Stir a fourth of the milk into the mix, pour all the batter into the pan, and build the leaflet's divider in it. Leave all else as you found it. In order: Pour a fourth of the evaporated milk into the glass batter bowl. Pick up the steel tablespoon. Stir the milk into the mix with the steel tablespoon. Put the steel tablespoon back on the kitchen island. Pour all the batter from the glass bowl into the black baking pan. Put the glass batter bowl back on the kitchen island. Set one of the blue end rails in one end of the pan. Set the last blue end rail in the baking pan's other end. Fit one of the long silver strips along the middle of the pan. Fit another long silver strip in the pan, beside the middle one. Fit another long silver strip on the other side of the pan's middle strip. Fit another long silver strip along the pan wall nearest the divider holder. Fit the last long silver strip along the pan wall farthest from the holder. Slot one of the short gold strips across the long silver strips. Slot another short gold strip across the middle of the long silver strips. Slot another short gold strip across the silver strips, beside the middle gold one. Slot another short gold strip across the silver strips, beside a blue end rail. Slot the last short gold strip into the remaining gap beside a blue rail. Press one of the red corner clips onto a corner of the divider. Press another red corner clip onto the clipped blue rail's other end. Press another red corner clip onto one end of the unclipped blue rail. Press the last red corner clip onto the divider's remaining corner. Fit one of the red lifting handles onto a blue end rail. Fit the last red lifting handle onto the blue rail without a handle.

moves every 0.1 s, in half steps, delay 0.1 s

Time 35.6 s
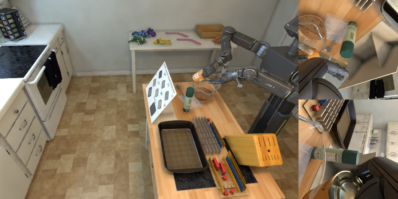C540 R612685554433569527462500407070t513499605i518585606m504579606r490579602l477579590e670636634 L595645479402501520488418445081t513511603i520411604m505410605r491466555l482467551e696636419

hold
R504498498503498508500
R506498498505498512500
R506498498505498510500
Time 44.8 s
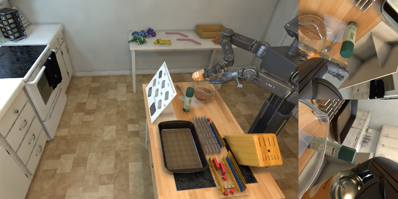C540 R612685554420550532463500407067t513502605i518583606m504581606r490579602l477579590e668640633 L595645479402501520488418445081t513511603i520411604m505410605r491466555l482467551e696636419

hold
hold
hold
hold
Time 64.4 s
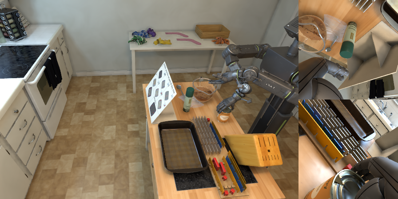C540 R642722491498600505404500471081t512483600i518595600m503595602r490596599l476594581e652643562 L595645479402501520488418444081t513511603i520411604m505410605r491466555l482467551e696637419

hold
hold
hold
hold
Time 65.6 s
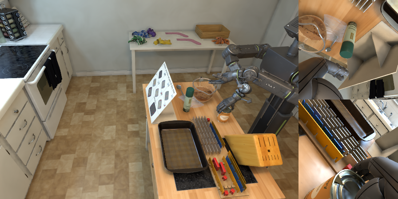C540 R642722491498600505404500471081t512483600i518595600m503595602r490596599l476594582e652643562 L595645479402501520488418444081t513511603i520411604m505410605r491466555l482467551e696637419

hold
hold
hold
hold
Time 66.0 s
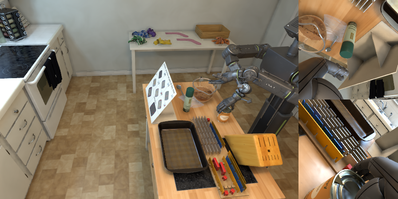C540 R642722491498600505404500471081t512483600i518595600m503595602r490596599l476594582e652643562 L595645479402501520488418444081t513511603i520411604m505410605r491466555l482467551e696637419

hold
hold
hold
hold
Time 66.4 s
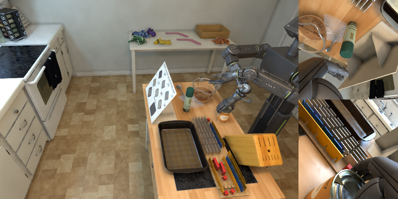C540 R642722491498600505404500471081t512483600i518595600m503595602r490596599l476594582e652643562 L595645479402501520488418444081t513511603i520411604m505410605r491466555l482467551e696637419

hold
hold
hold
hold
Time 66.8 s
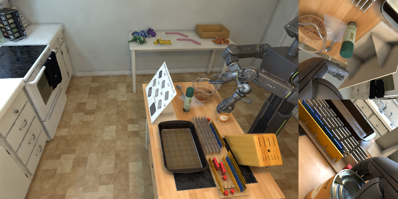C540 R642722491498600505404500471081t512483600i518595600m503595602r490596599l476594582e652643562 L595645479402501520488418444081t513511603i520411604m505410605r491466555l482467551e696637419

hold
hold
hold
hold
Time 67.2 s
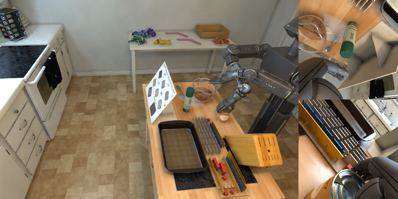C540 R642722491498600505404500471081t512483600i518595600m503595602r490596599l476594582e652643562 L595645479402501520488418444081t513511603i520411604m505410605r491466555l482467551e696637419

hold
hold
hold
hold
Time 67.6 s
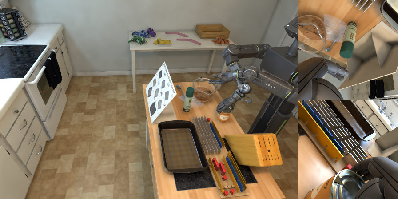C540 R642722491498600505404500471081t512483600i518595600m503595602r490596599l476594582e652643562 L595645479402501520488418444081t513511603i520411604m505410605r491466555l482467551e696637419

hold
hold
hold
R502464502498500500500
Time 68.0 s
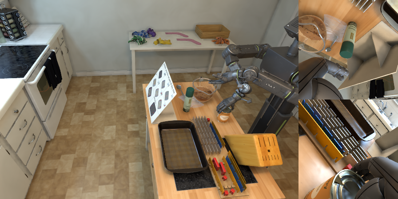C540 R642722491498600505404500471081t512483600i518595600m503595602r490596599l476594582e652643562 L595645479402501520488418444081t513511603i520411604m505410605r491466555l482467551e696637419

R502430504494500498500
R502404504492500497500
R502402504490500497500e504434528
R502430504
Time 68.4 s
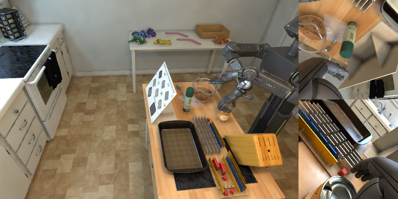C540 R642713491499600503404500471081t512483600i518595600m503595602r490596599l476594582e652639566 L595645478402501521488418444081t513511603i520411604m505410605r491466555l482467551e696637419

R502462502
hold
hold
hold
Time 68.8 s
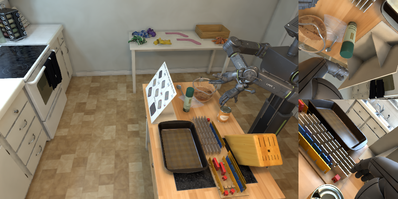C540 R642704491500600500404500471081t512483600i518595600m503595602r490596599l476594582e652632568 L595645479402501520488418444081t513511603i520411604m505410605r491466555l482467551e696636419

hold
hold
hold
Rt500501501i501499501r500496501
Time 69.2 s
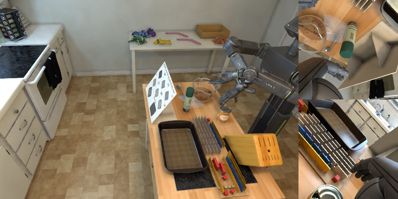C540 R642704491500600500404500471081t512483600i518595600m503595602r490596599l476594582e652632568 L595645479402501520488418444081t513511603i520411604m505410605r491466555l482467551e696636419

Rt500503502i501497503m501498501r500476501l501487507
Rt500505503i502495503m502496502r501448486l504459505
Rt500506503i502495503m502495503r501445464l506442485
Rr501463458l504453465
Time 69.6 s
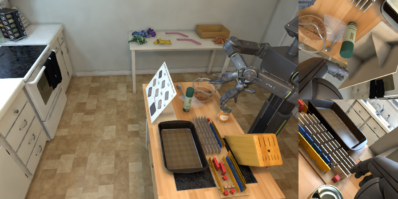C540 R642704491500600500404500471081t512485601i519593603m504594603r490571600l478579589e652632568 L595645478402501520488418444081t513511603i520411604m505410605r491466555l482467551e696636419

Rr501486471l502477465
Rm500499500r501498490l501496481
Rr501500498
Rr500500498l501500498
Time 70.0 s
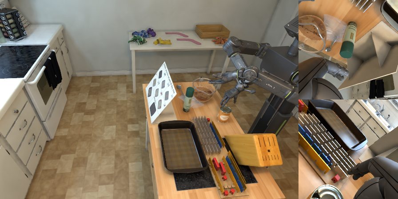C540 R642704491500600500404500471081t512490603i520590604m505590605r491534559l482532554e652632568 L595645479402501520488418444081t513511603i520411604m505410605r491466555l482467551e696636419

hold
Rl500500498
R493486522t500505501i500494501m500494500r500500498l500501498
R476464557t500510501i500489501m500489500r500500498
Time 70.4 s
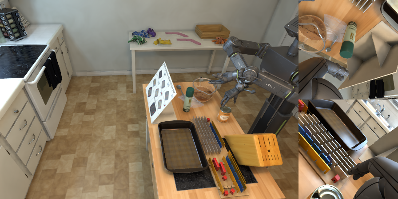C540 R642704491500600500404500471081t512490603i520590604m505590605r491534558l482532552e652632568 L595645479402501520488418444081t513511603i520411604m505410605r491466555l482467551e696636419

R460446590t500511501i500488501m500488500e500462598
R451438609500502498500t500512500i500488500m500488500
R445442615t500511500i500488500m500488500
R439450616502502496500t500511500i500489500m500488500
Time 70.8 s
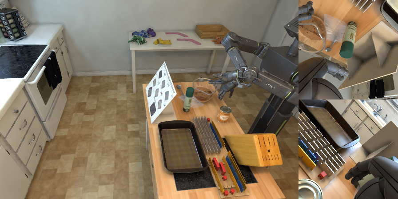C540 R636697503500600500404500471063t512501605i520576606m505577605r491534556l482533550e652627582 L595645479402501521488418444081t513511603i520411604m505410605r491466555l482467551e696636419

R431464614502502494500t500513500i500488500m500488500e521490612
R425476613503502492500t500512500i500489500m500488500e524498602
R421486611503504492500t500510500i500494500m500495500e523508588
R417492611503504490500t500503500i500496500m500495500e521514577
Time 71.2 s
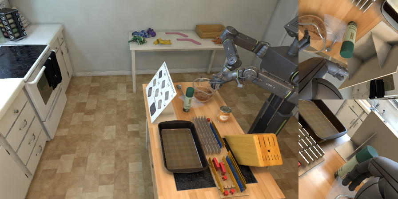C540 R624690522503600500404503472034t512515605i520562606m505563605r491534556l482533550e656624602 L595645479402501521488418444081t513511603i520411604m505410605r491466555l482467551e696637419

R415496611503504490500t500499500m500499500e520518565
R415498611503504490500t501507498i499494499m500494499r500500499l500500499e519518555
R415498609503504492500t500502500i500499500m500499500
R415498609503504492500t501508498i499496499m500497499
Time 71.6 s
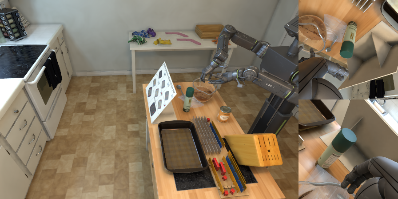C540 R609689541509600502404509474026t512519604i520557605m505558605r491534556l482533550e659627614 L595645479402501520488418445081t513511603i520411604m505410605r491466555l482467551e696636419

R415500609504504492500t500498500i500502500m500501500
R415500609504504492500t500498500l500500501
R415506607504504492500r500500501
R417518603503504492500t500498501e487528489
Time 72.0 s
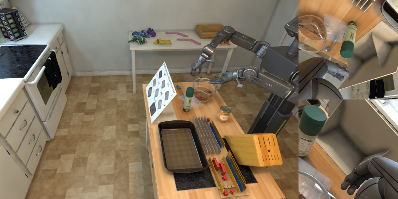C540 R594689560515599503404515477021t513523604i520556605m505557605r491534555l482533550e661631620 L595645479402501520488418445081t513511603i520411604m505410605r491466555l482467551e696636419

R424544591502504494500e479536479
R435576572502502496500e474550470
R453604547502502498500e470564466
R468624524e474568464
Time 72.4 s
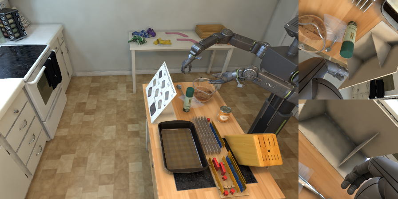C540 R581695576520598504404520479024t513521605i520557605m505557605r491534556l482533550e659637618 L595645479402501520488418445081t513511603i520411604m505410605r491466555l482467551e696636419

R482632507
R488638499
R494614498
R498570496
